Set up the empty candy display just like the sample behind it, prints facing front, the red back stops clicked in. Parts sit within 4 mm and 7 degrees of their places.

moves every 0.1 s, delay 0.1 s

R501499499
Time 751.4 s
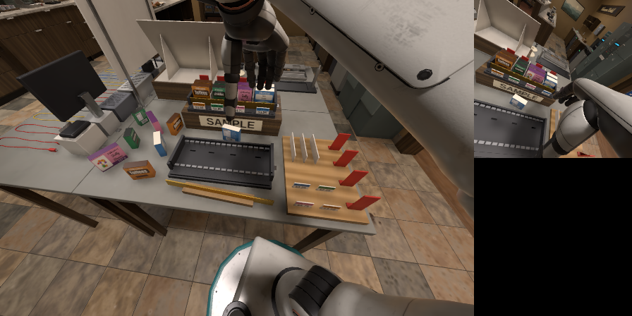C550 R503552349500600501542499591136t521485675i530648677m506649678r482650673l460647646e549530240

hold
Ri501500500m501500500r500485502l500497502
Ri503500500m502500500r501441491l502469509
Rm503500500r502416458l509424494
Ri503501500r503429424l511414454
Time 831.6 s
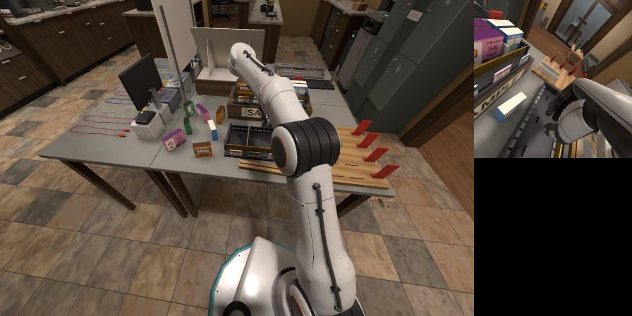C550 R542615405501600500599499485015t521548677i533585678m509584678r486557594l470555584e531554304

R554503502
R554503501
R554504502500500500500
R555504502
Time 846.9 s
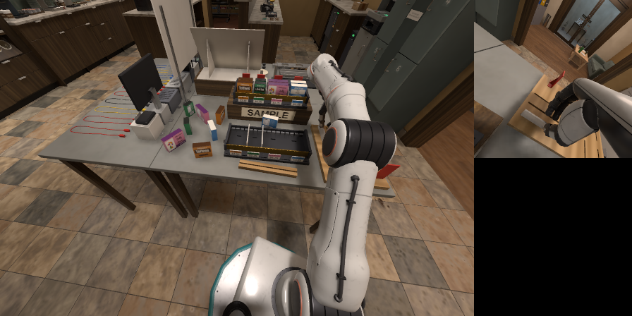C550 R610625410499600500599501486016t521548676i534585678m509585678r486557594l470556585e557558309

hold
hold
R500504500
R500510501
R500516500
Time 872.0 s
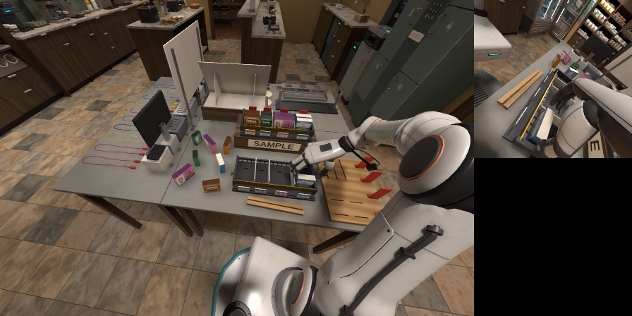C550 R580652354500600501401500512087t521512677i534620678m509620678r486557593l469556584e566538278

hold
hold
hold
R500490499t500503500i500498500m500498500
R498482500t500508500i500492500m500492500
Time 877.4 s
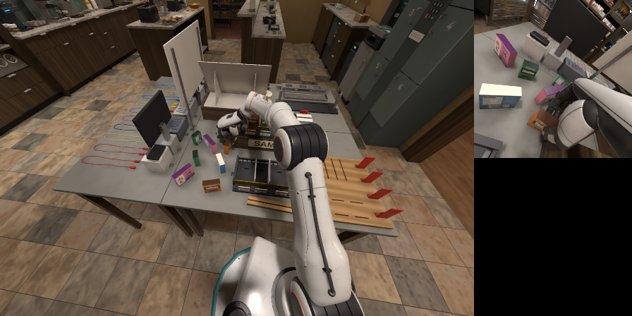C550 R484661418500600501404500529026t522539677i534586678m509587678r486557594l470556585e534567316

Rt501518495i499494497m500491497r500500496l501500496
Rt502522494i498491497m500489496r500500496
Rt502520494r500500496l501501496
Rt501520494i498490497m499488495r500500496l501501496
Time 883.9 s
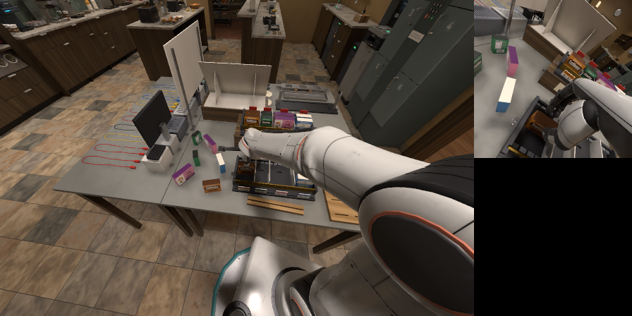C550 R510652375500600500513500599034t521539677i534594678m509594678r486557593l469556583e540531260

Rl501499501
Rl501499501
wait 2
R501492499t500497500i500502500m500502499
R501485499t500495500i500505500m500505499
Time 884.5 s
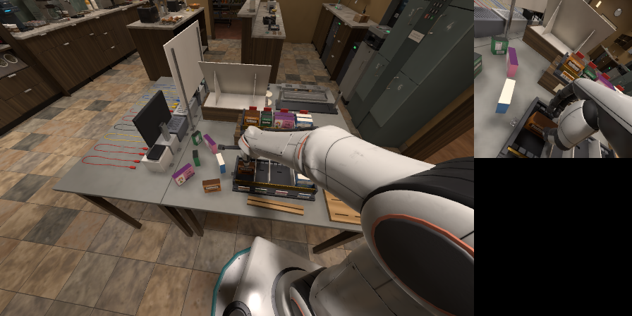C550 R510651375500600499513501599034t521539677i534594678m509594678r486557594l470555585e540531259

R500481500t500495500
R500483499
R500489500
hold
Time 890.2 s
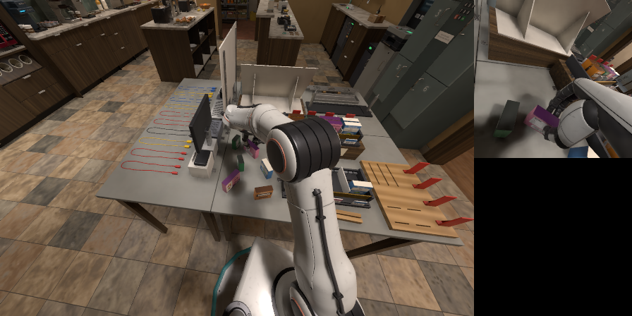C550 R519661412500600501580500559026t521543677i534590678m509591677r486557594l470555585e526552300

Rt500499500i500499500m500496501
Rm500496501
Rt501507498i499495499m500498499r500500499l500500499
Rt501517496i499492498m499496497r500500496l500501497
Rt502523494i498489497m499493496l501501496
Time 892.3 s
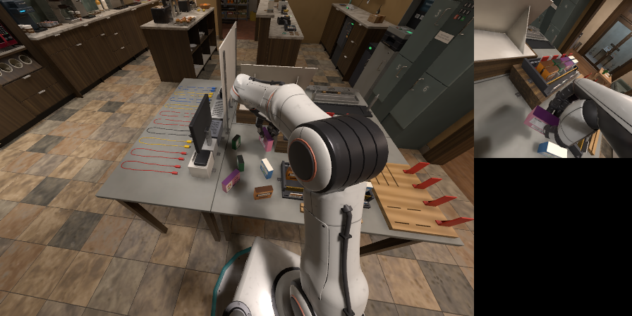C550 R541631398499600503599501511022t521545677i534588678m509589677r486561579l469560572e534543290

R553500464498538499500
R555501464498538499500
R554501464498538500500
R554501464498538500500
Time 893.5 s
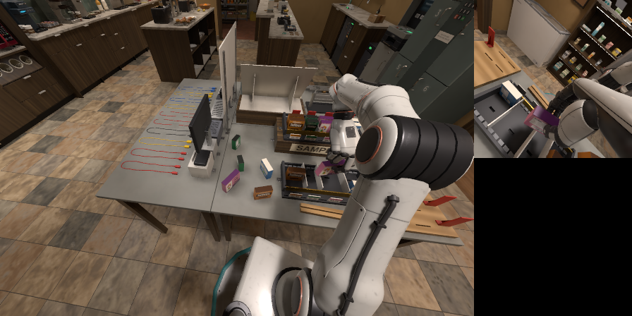C550 R608635354500600501501501400022t521545677i534588678m509589677r486561579l469560572e566547293

R517517487499512499500
R507513494500506500500
R502507497
hold
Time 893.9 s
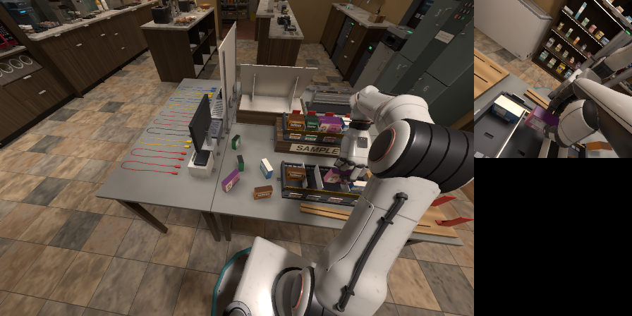C550 R615642349500600501483501401022t521545677i534588678m509589677r486561579l469560572e570549294

R500498499
hold
R500501499500500499500
R501506499499499498500
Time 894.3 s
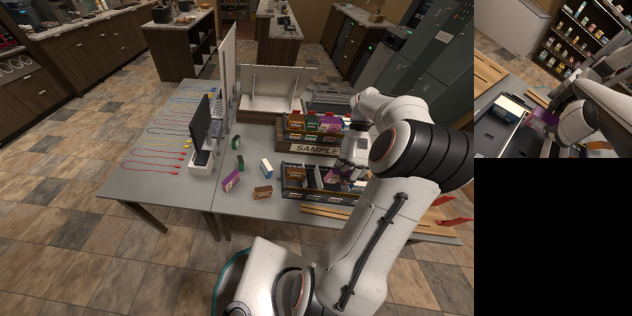C550 R615642349500600501484501401022t521545677i534588678m509589677r486561579l469560572e570549294

R501513499
R500520500
R500524499
R500522498
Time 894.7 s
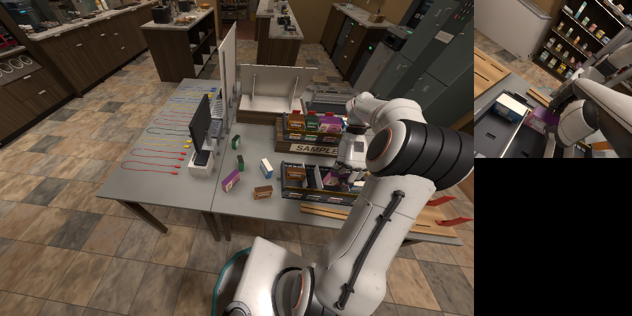C550 R615649349502600499485500401022t521545677i534588678m509589677r486561579l469560572e571551297

R500518498
R500513499
R500508499
hold
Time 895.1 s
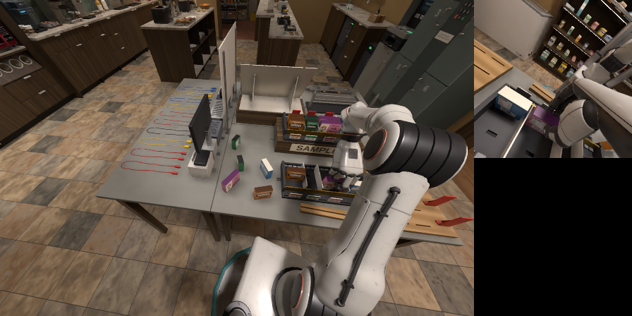C550 R615657349502600499484500401022t521545677i534588678m509589677r486561579l469560572e572553298

hold
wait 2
Rt502511497i499493498m500495498
Rt500501500i500499500m500499500
Rt500499500i500501500m500501500
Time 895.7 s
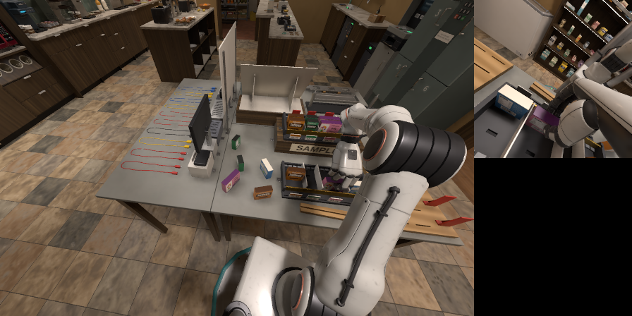C550 R615658349502600500485500401023t521544677i534588678m509589677r486561579l469560572e572553298

Rt500499500i500502500m500502500
Rt500499500i500502500m500502500
Rt500498500i500503500m500503500
Rt500496500i500505500m500504500r500499502l500499502
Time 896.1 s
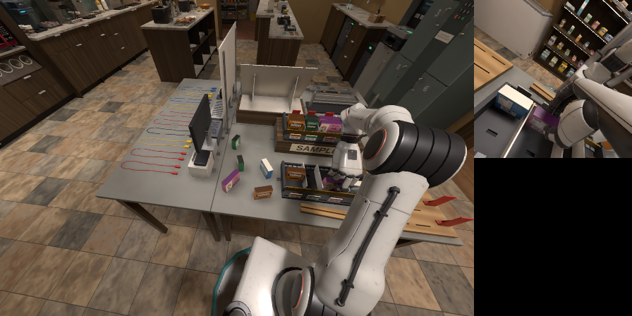C550 R615658349502600500485500401028t521542677i534591679m509592678r486561579l469560572e572553298

Rr500497509l501497508
Rt501498500i500502500m500501500r500498506l501498505
Ri500500499r500496506l501498508
R500497499r500497505l501499506
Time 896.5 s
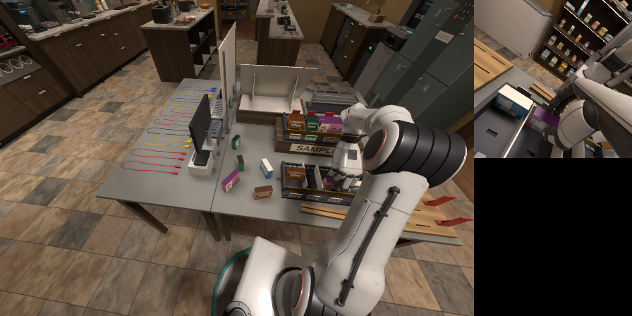C550 R615658349502600500485500401035t521539677i534595679m509595678r486559586l469557578e572553298

R500492499
R500486499r500500503
R499483500r500501502l500500501
R499486500r500501502
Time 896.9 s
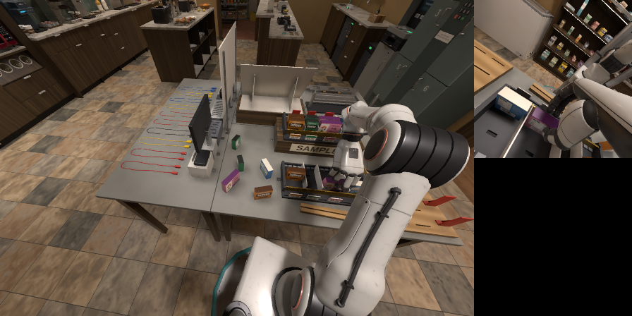C550 R615653349502600500485500401035t521538677i534594678m509594678r486556591l470556584e571551297

R500493499r500501502
hold
hold
hold
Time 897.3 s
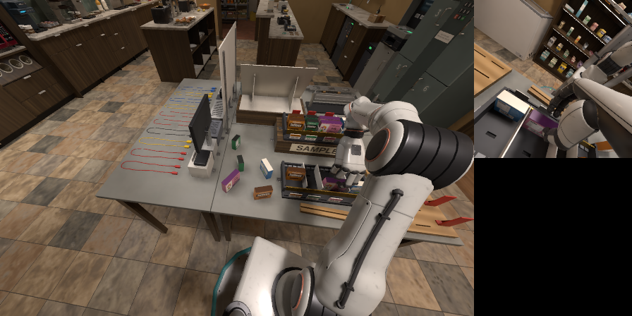C550 R615651349502600500485500401035t521538677i534594678m509594678r486557593l469556584e571551296

hold
hold
hold
R499500500
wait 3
R500490499t500495499i500505500m500505500
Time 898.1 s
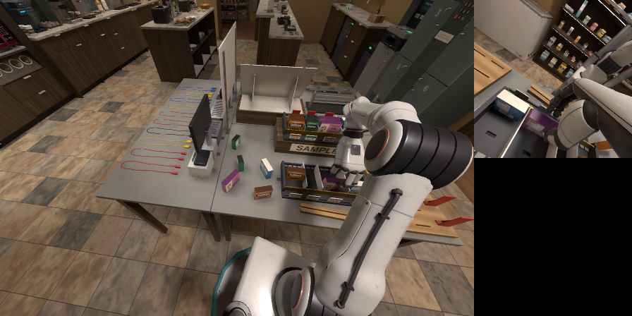C550 R615651349502600500485500401035t521538677i534594678m509594678r486557593l469556584e571551297

R498482499500499500500t500489499i500511500m500511500
R484479497500490500500t500485500i500515500m500515500
R467483495500480500500t500483500i500517500m500517500
R452490494500471500500t500482500i500517500m500517500
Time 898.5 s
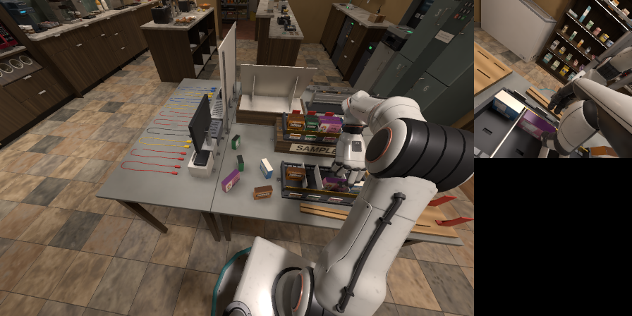C550 R608644348502600501499501400065t521524676i534610678m509610678r486557593l469556584e564545292

R443497494500464500500t500483500i500516500m500517500
R439502493500462500500i500511500
R440504493499463500500
R440505493499463501500
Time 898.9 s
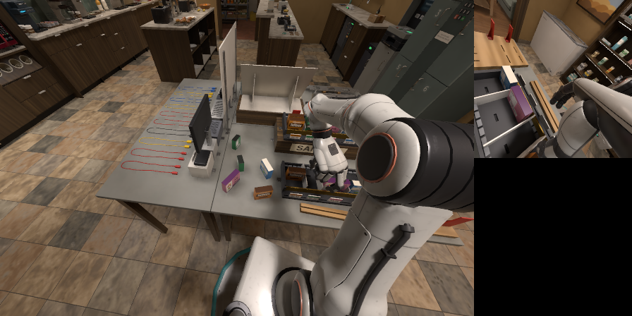C550 R583644346502600501553500415098t521507676i534626678m509627678r486557593l469556584e549536279

R440505493499463501500
R440504493500463501500
R441505494500463502500
R441505494499463502500
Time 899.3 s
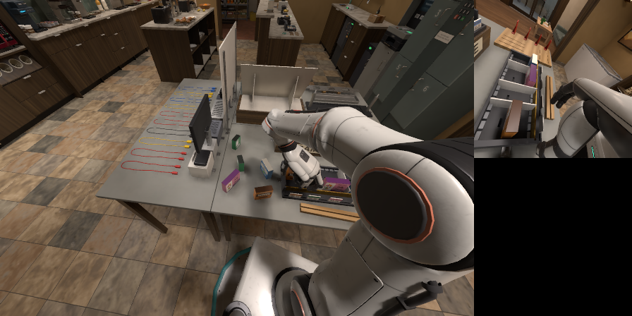C550 R556647344501600501591499458099t521507676i534627678m509627678r486557593l469556584e541532265

R444506494499465502500
R450507494500469502500
R459508495500474502500
R471509497500481502500
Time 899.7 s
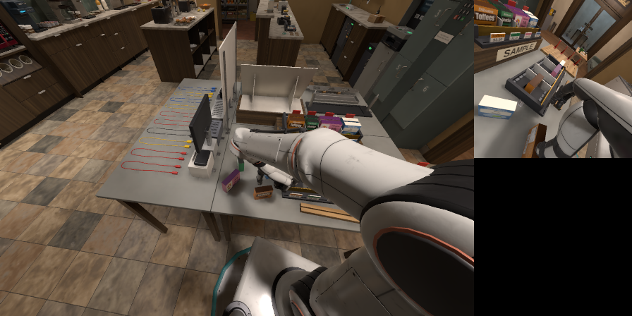C550 R534650342502600500600498505099t521507676i534627678m509627678r486557593l469556584e539531258

R482510498500488502500
R492507499
R499501500500499502500
hold
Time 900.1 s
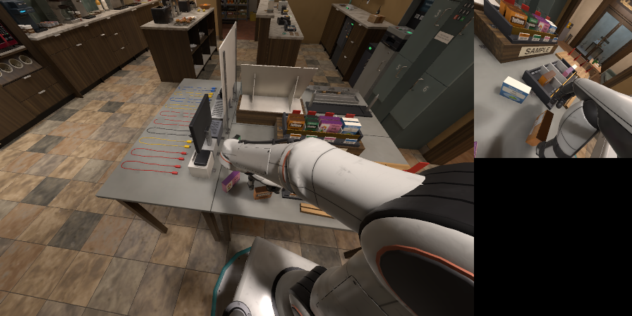C550 R529653342500600500599500516099t521507676i534627678m509627678r486557593l469556584e538531257

hold
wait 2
R501500500
R502500500
hold
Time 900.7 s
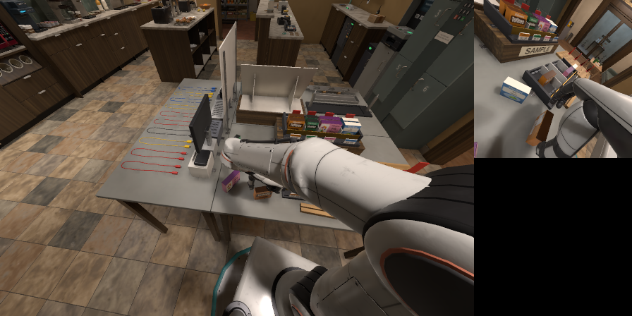C550 R529653342500600500599500516099t521507676i534627678m509627678r486557593l469556584e539531257

R501499500
hold
hold
R500505498
R500510496
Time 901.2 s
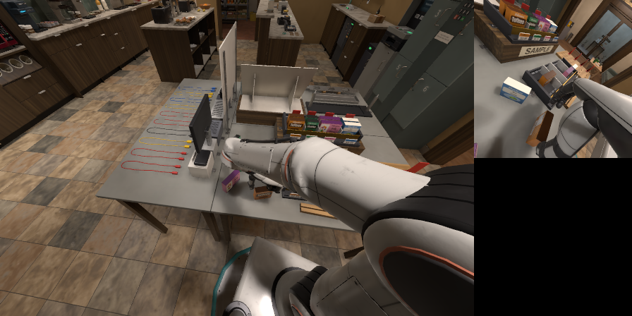C550 R529653342500600500599500516099t521507676i534627678m509627678r486557593l469556584e538531258

R500515496
R500516498
R500514499
R501509499
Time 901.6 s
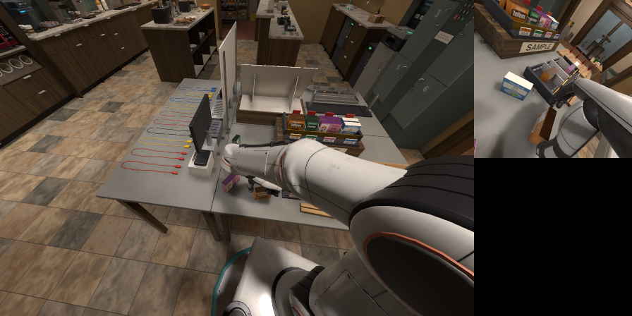C550 R529660341500600500599500516099t521507676i534627678m509627678r486557593l469556584e536531261

R501504499
hold
hold
Rt500504500i500496500m500497500
Rt500506500i500494500m500495500
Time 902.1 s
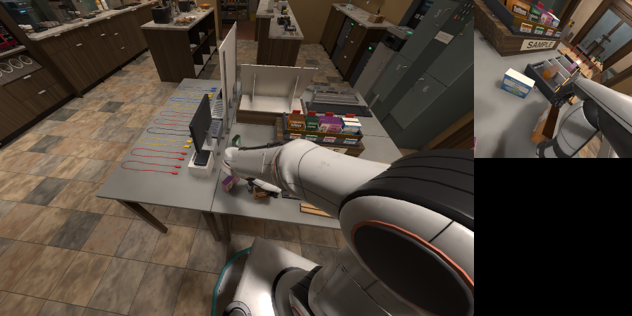C550 R529662341500600500599500516098t521507676i534626678m509626678r486557593l469556584e536532262

Rt500506500i500494500
Rt500505500i500494500m500495500
Rt500505500i500494500m500495500
Rt500504500i500494500m500495500
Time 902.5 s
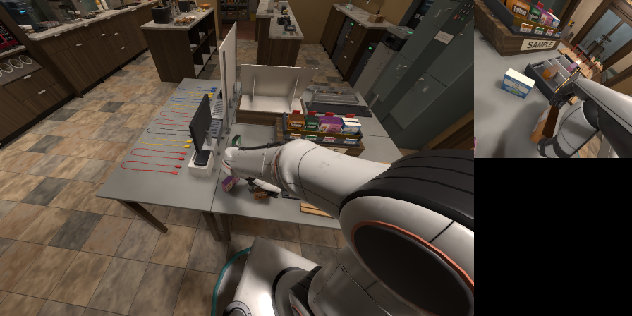C550 R529662341500600500599500516083t521514676i534618678m509620678r486557593l469556584e536532262

Rt500504500i500495500m500495500
Rt500499500i500501500m500495500
Ri500501500m500495500
Rt500505500i500498500m500499500
Rt501514499i499493500m499496499r500501497l501500497
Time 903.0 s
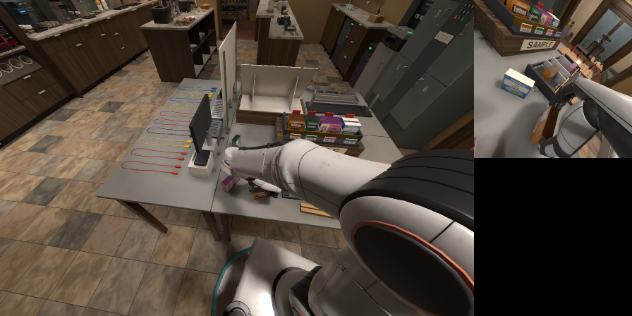C550 R529662341500600500599500516081t521514676i534617678m509615678r486557593l469556584e536532262

Rt501522498i499489499m499493498r500500496l501501496
Rt501521498m500491498r500500496
Rt501522498i499488499m500489498r500500496l501501496
Rr500500496
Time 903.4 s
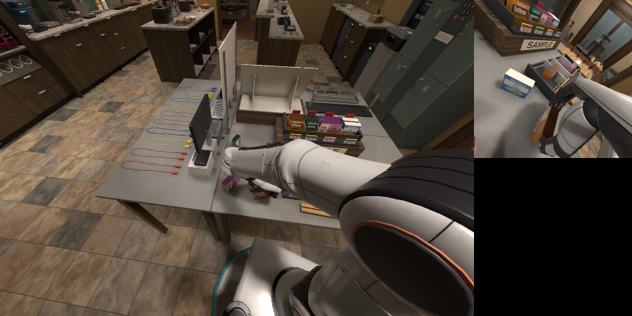C550 R529662341500600500599500516076t521517676i534614678m509615678r486557589l470557580e536532262

Rr500501496l500501497
Rr499501496l500501497
R501498500
R501492500r499501496l500501497
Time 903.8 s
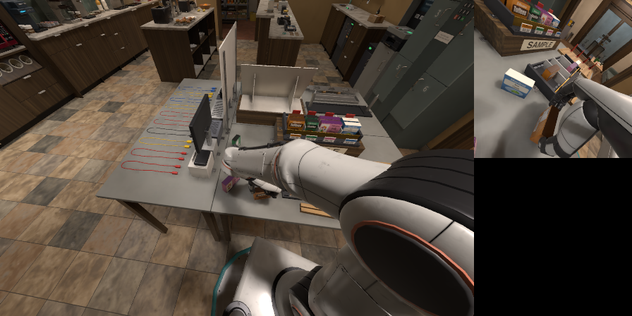C550 R529662341500600500599500516076t521517676i533614678m509614678r486558584l470558576e536532262

R502484500
R505473501500501500500r500501497l500501497
R511465503500503500500r500502498
R522464508500505500500
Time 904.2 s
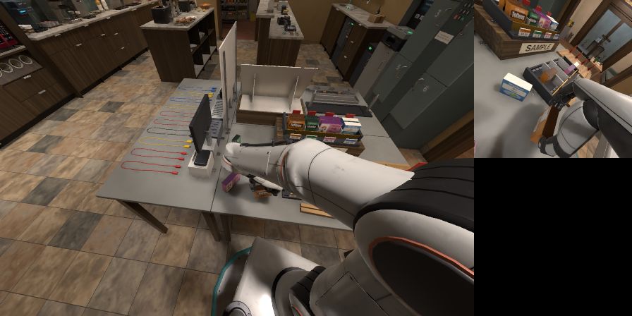C550 R530653342499600501599500515076t521517676i533614678m509614678r486559581l469559573e540530256

R533468512499506500500
R541476514499508499500
R545482515500509499500
R547487516501510499500
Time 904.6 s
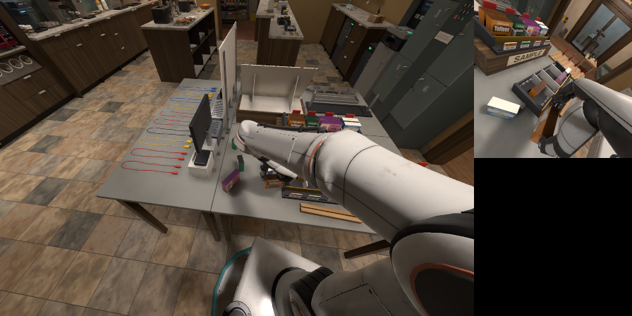C550 R545641347499600500600501504076t521517676i533614678m509614678r486560580l469560572e543530254

R547489516501510499500
R543491514500509498500
R536493512500507498500
R527495509501505498500
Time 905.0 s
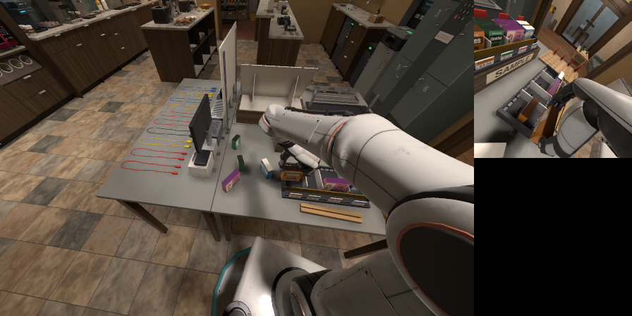C550 R563636353499600500600501491076t521517676i533614678m509614678r486560580l469560572e544530258

R519496506501504499500
R511498503
hold
hold
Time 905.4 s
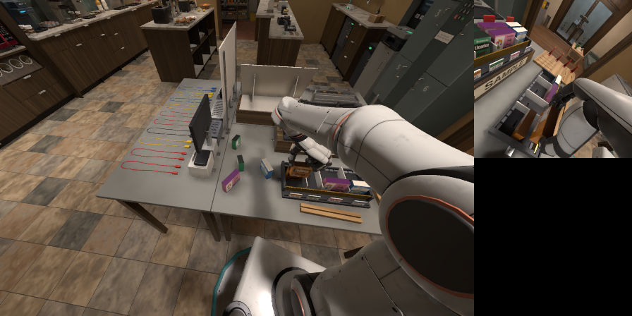C550 R570635356499600500599501486076t521517676i533614678m509614678r486560580l469560572e544531260

hold
R500499499500500499500
R500500499
R500505499
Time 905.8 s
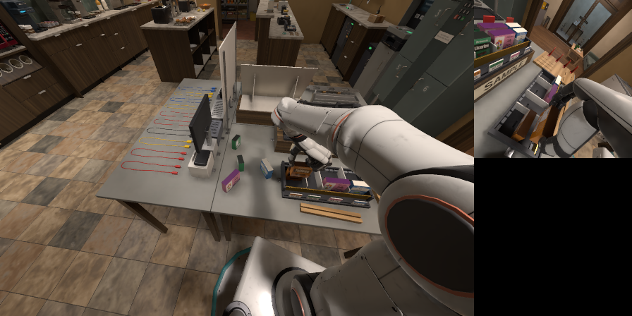C550 R570635356500600500599500486076t521517676i533614678m509614678r486560580l469560572e544531260

R500511499t500522497r500501499
R500518499
R501524499
R501527499
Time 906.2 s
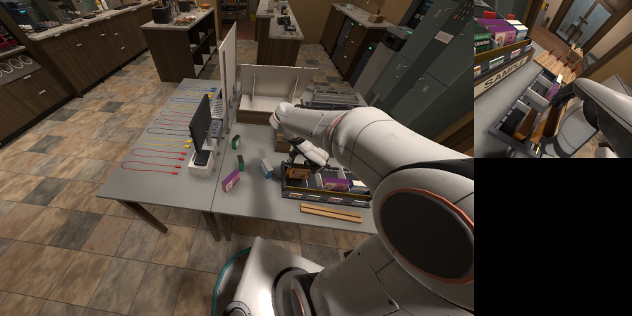C550 R570642356500600500599500486076t520517676i533614678m509615678r486561579l469560572e544532264

R501527498
R501525498
R501520499
R500515499
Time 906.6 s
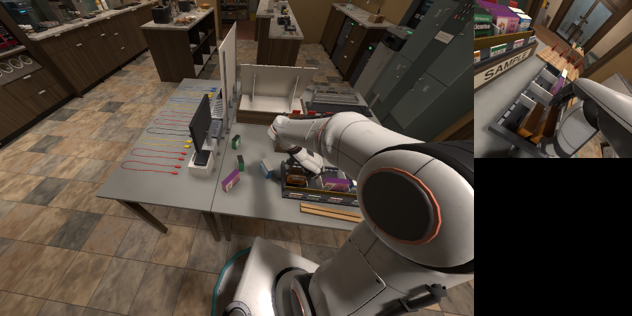C550 R570653356500600500599500486076t520517676i533614678m509615678r486561579l469560572e543533270

R500510499501500500500
R500504499
R501500499
hold
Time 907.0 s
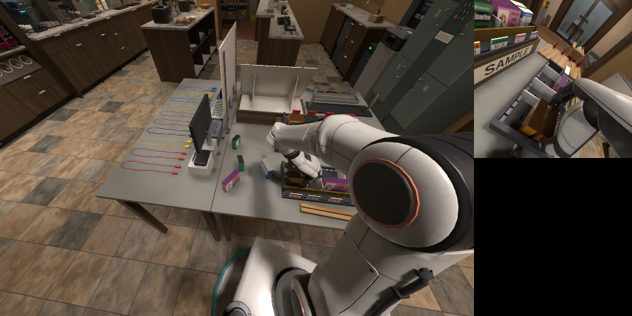C550 R570657356500600501599500486076t520517676i533614678m509615678r486561579l469560572e543533271

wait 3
R500499499
hold
hold
Rt502521498
hold
hold
Rt501511499i500494499m500495499
Rt499500500i500499500m500500501
Rt500499500i500501500m500501500
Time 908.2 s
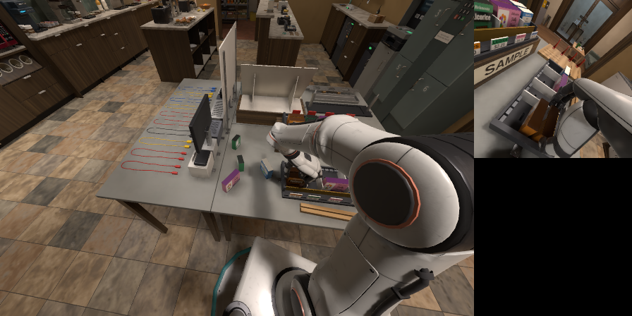C550 R570657356500600501599500486076t521517676i534614678m509615678r486561579l469560572e543533271

Rt500499500i500502500m500502500
Rt500499500i500502500m500502499
Rt500498500i500503500m500503500
Rt500496500i500504500m500504500r500500504l501498504
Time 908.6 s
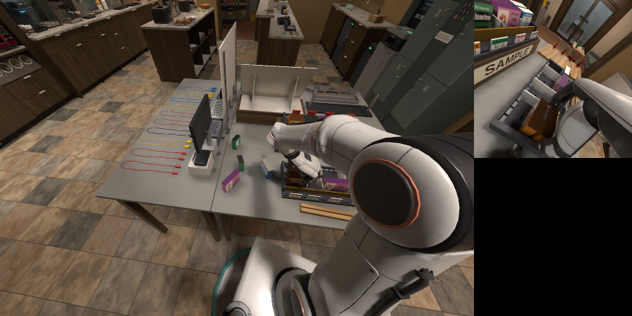C550 R570657356500600501599500486081t520514676i534617678m509617678r486561579l469560572e543533271

Rt501498500m500503500r500498505l500498504
Rr500497510l501497508
Rl500499505
R500497499r500500505l500500504
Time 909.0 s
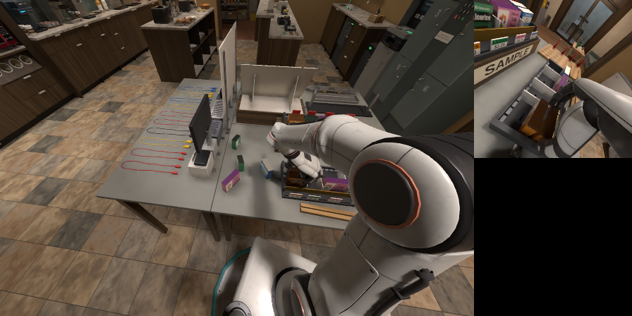C550 R570657356500600501599500486087t521512676i534620678m509621678r486558587l469557579e543533271

R500491498r500500503l500500502
R500486499r500500503l501500502
R501483499l501500502
R501487499r500499502l501500502
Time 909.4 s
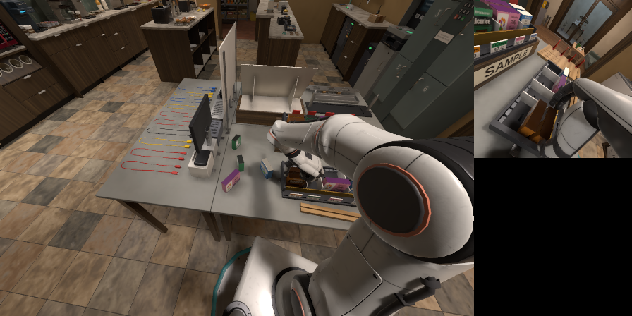C550 R570653355500600501599500486087t521512676i534620678m509621678r486558592l469557582e543533268

R501493499
Rl500499501
R500500500l500499501
hold
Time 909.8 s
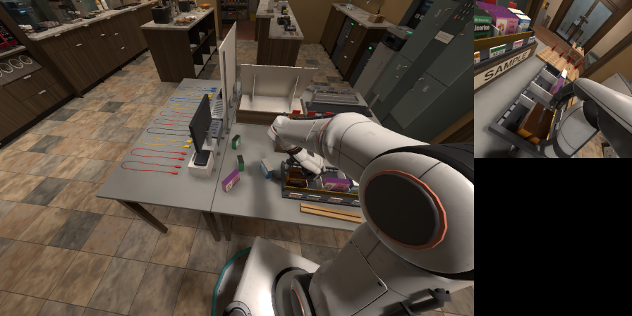C550 R570651355500600501599500486087t521512676i534620678m509621678r486557593l470556584e543532267

R500495499t500506500i500494500m500495500
R501487499t500512500i500488500m500489500
R496480504500495500500t500512500i500488500m500488500
R488479511498486500500t500511500i500488500m500488500
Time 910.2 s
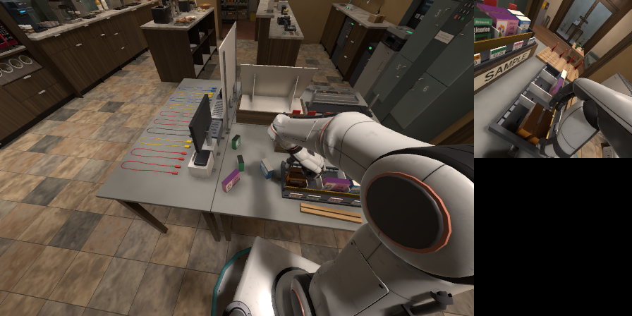C550 R570647356500600501599500487071t521520676i534612678m509613678r486557593l469555584e543532265

R479483520497477500500t500510500i500490500m500488500
R472491527497469500500t500509500i500495500m500495500
R469497530497465500500t500502500i500496500m500496500
R467500531497464500500t500502500m500498500
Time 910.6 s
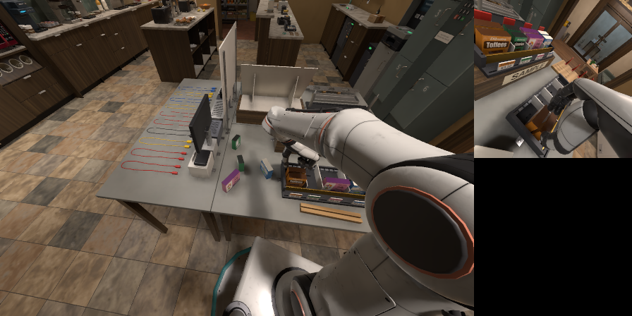C550 R560641365502600496597499525049t521532677i534601678m509602678r486557593l469555584e542531263

R466501531497464500500i500499500m500498500
R467501531498464499500t500508499i499496500m500496499r500501498l501500498
R466501531499464499500t500501500i500499500m500499500r499500500l501500500
R466501530499464499500t500507499i500496499m500497499r500500499l500500499
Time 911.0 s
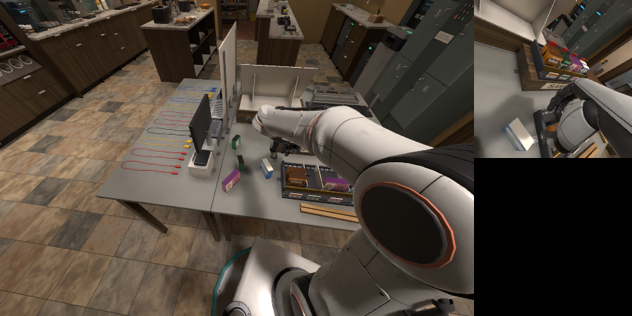C550 R546642379508599492570500572042t521535676i533598678m509598677r486557592l470556583e541532267

R467502530500464499500t500498500i500502500m500502500r500500502l500500501
R467501530501463499500r500500501l500500501
R468501528501465498500t500496501m500502501
R470500526501468499500
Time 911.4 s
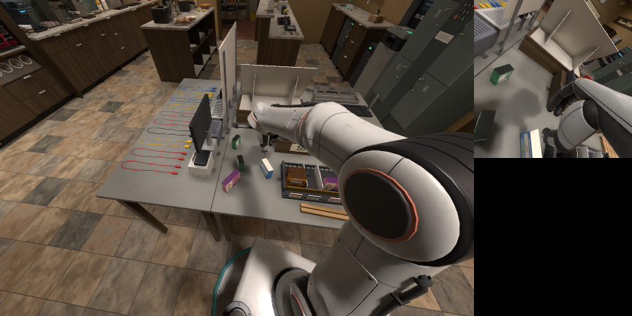C550 R532643392516599495522501597043t521535676i533599678m509599677r486557594l470555584e539534272

R472501524501470499500
R477501522502473500500
R480501519502477500500
R481500518502478500500
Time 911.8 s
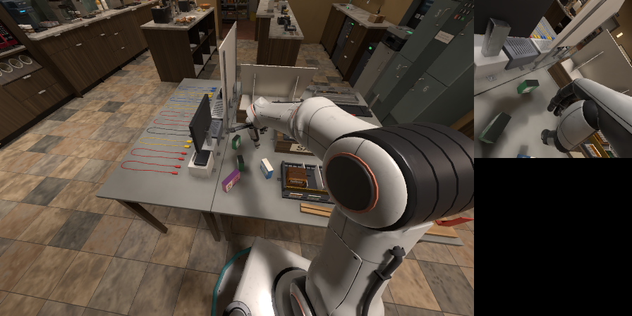C550 R520644403521598503479502598045t521533677i533599678m509599678r486557594l470555585e538537279

R481500517502478500500
R482501516502479500500
R482501516501479501500
R481501517502479501500
